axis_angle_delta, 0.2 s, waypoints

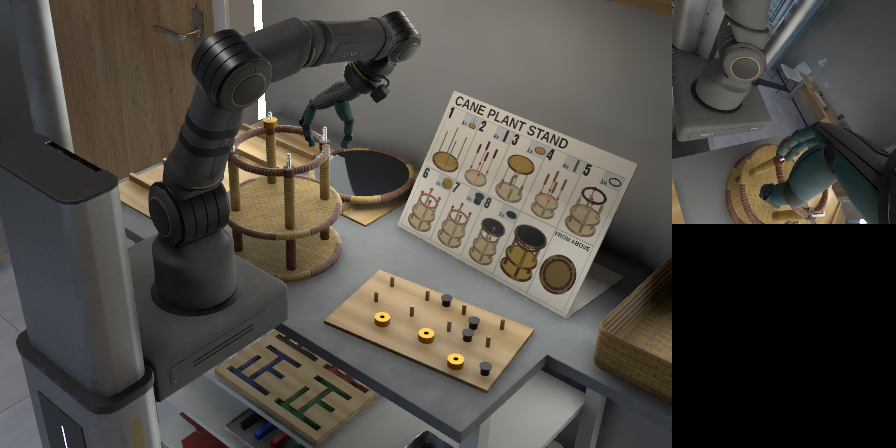R 327 -47 315, 0 0 -100, -50 87 0, 42, tips 13 12 104, 18 66 106, 3 66 105. Base. Camera -669 -964 1005, 63 57 -53, 67 -74 1

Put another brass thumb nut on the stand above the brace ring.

position: 0.0 -0.1 0.0; gripper: 4.1; thumb: -0.1 0.0 0.0; index: 0.0 0.1 -0.1; middle: 0.0 0.0 0.0
base: 0.0 -5.0 0.0
